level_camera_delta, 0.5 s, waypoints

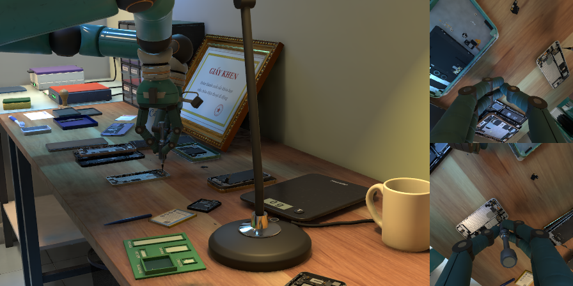R -125 318 1235, 1 100 0, 99 -1 -15, 3, tips 0 -9 145, 12 9 146, -12 13 146. L -137 354 1381, -20 95 -23, -34 -29 -90, 0, tips 0 6 145, 12 -4 146, -12 -3 146. Base. Camera 391, -1 25 97, 100 2 0

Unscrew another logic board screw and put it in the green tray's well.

R503502501501598500497t500521489i500489495m500478489 L500500500t500498499i500502499m500502500 B500500500
